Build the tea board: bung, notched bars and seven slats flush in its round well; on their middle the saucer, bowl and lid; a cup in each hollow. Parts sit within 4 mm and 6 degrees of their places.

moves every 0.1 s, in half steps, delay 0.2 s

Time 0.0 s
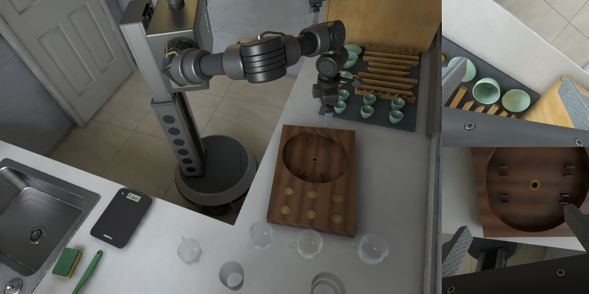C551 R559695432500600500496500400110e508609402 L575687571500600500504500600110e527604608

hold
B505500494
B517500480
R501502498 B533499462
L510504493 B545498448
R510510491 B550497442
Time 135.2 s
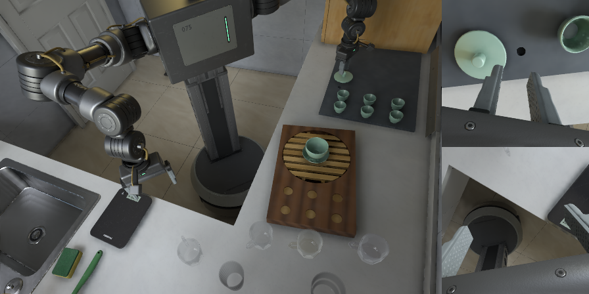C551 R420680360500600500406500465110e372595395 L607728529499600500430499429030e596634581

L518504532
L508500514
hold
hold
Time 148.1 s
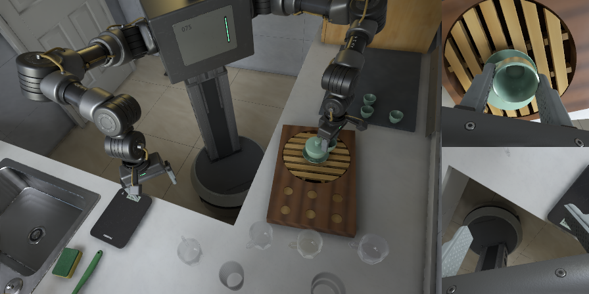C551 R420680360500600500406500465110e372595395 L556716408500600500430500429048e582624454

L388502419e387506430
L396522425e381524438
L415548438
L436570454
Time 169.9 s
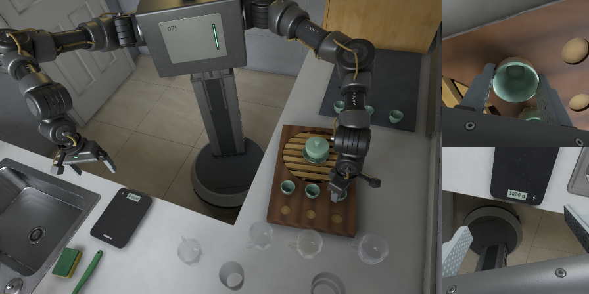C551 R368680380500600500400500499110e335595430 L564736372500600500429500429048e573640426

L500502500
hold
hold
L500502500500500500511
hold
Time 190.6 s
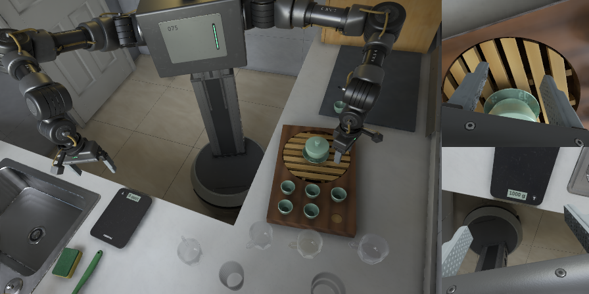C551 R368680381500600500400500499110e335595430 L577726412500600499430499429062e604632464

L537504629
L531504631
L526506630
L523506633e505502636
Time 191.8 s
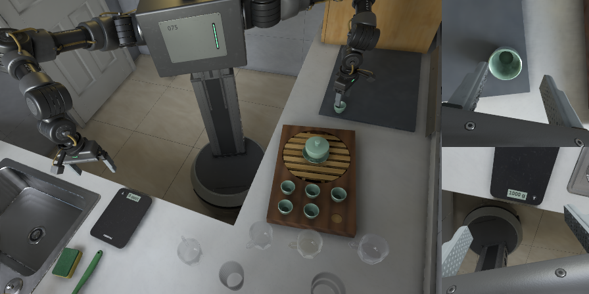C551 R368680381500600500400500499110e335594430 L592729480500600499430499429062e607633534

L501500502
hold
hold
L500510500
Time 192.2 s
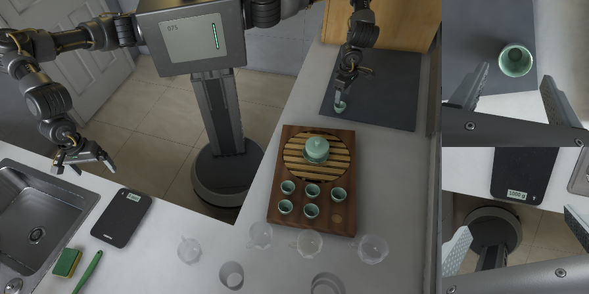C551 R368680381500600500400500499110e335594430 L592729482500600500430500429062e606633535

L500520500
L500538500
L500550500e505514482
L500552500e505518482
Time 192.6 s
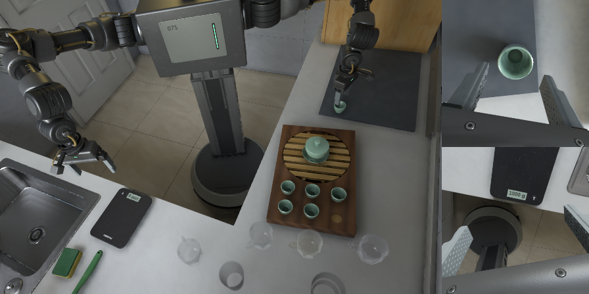C551 R368680381500600500400500499110e335594430 L592733482500600500430500429062e607634533

L500544500500500500500
L500532500
L500522500e504498480
L500512500e505492490
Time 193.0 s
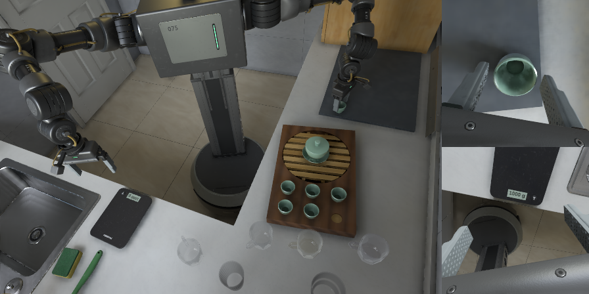C551 R368680381500600500400500499110e335595430 L593742482500600500430500429062e608636529

hold
hold
L498498501500500500483
hold
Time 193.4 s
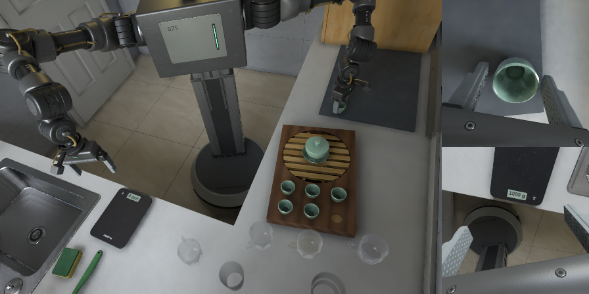C551 R368680381500600500400500499110e335595430 L593744482500600500430500429062e609636528

L500500500
hold
hold
hold
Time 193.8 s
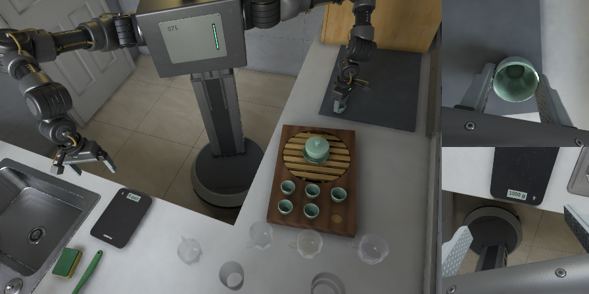C551 R368680381500600500400500499110e335595430 L592743482500600500429500429048e609636528

L500486500
L499468498
L495446483
L488434460
L478442421
L468456386
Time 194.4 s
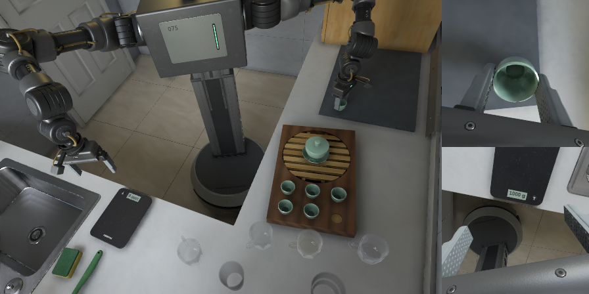C551 R368680381500600500400500499110e335595430 L592734479500600500430500429048e608633528

L464474367
L462484361
L463490363
L461490363e484494348
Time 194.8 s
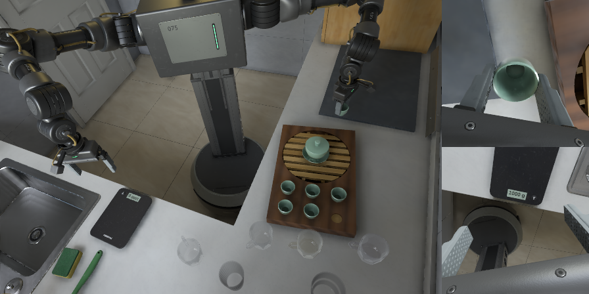C551 R368680380500600500400500499110e335595430 L586728458500600500429500429048e612633502

L461490363e473490356
L461490362e464488358
L462490361e453488370
L462488361
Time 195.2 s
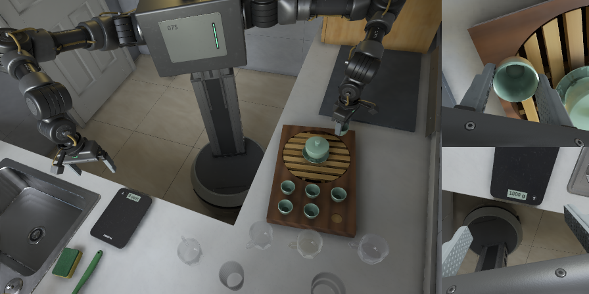C551 R368680381500600500400500499110e335594430 L578726426500600500430500429048e607632472

L463488363
L462490367
L464490365
L464492365
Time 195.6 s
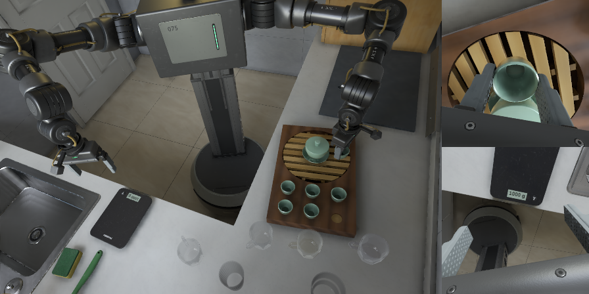C551 R368680381500600500400500499110e335595430 L570724398500600500430500429048e595630447

L463492363
L462496365
L466508381
L473524397e357526420
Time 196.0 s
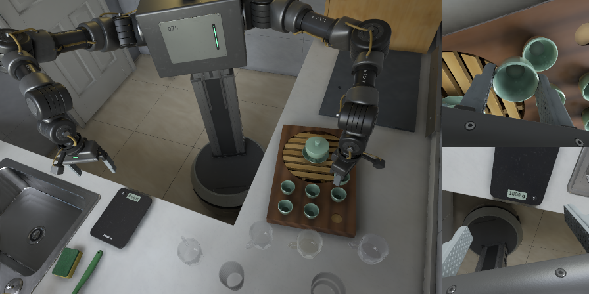C551 R368680380500600500400500499110e335595430 L564722374499600501430500429048e574631426

L484540425e369546439
L493552454e395562463
L499558482e435562484
L502542493
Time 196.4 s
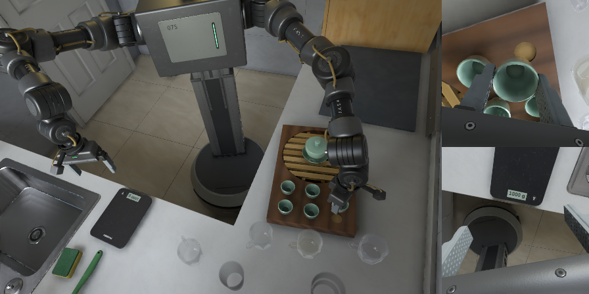C551 R368680380500600500400500499110e335595430 L558728355499600500430500429048e548640413

L504530501
L502522501
L500514500
L500506500
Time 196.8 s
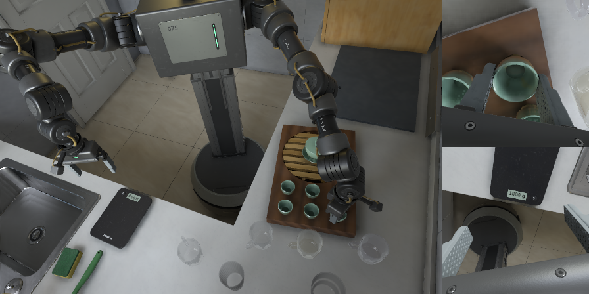C551 R368680381500600500400500499110e335594430 L559736354500600500430500429048e543647412

hold
hold
L502502499500500500511
hold
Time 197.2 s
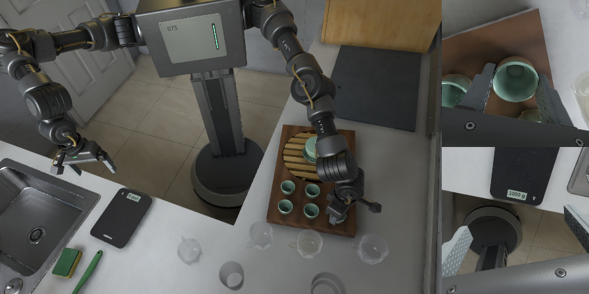C551 R368680381500600500400500499110e335595430 L558737353500600500429500429048e542647412

hold
hold
hold
L500490500
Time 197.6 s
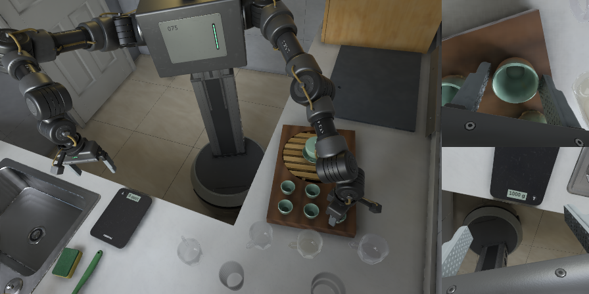C551 R368680380500600500400500499110e335595430 L559737353500600500430500429059e542648412

L500480500
L500462500
L501446502
L499428511
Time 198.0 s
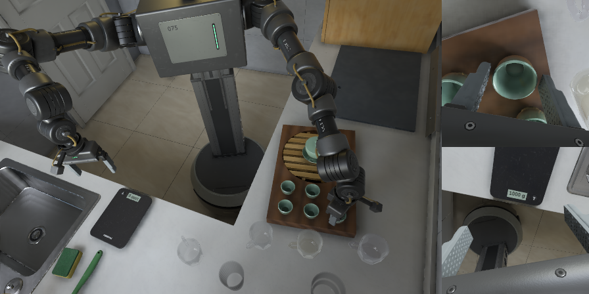C551 R368680380500600500400500499110e335595430 L559734353500600500429500429059e544644412

L494414523500500500522
L490412543
L485420561e598424548
L484436565e578436545
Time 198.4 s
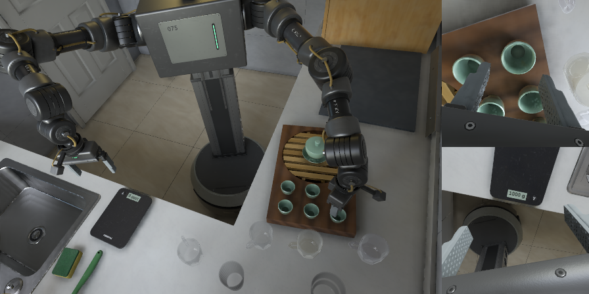C551 R368680380500600500400500499110e335595430 L557718357500600500429500429064e558630416

L484452559e553446536
L488468543e535462527
L492482528
L496490514
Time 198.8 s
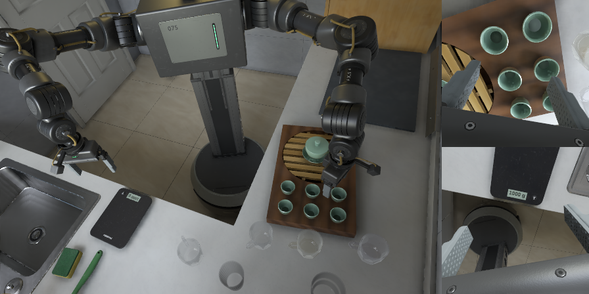C551 R368680381500600500400500499110e335595430 L554707369500600499429500429081e571619424

hold
hold
hold
hold
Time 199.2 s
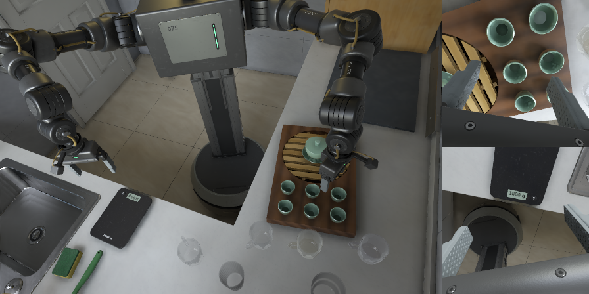C551 R368680381500600500400500499110e335595430 L554706370500600500430500429081e572618425

hold
hold
hold
hold
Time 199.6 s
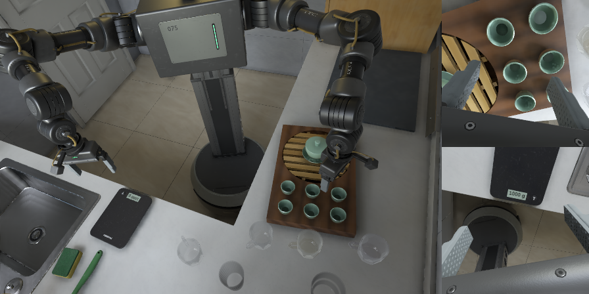C551 R368680381500600500400500499110e335595430 L554706370500600500430500429081e572618425

hold
hold
hold
hold
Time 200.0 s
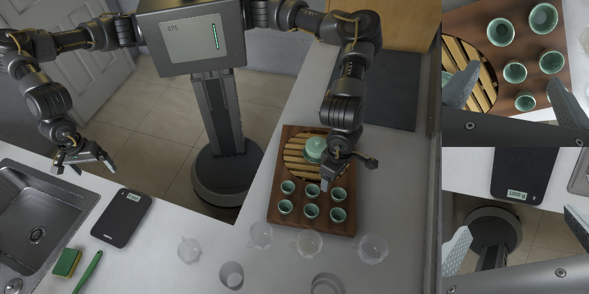C551 R368680381500600500400500499110e335595430 L554706370500600500430500429081e572618425

done
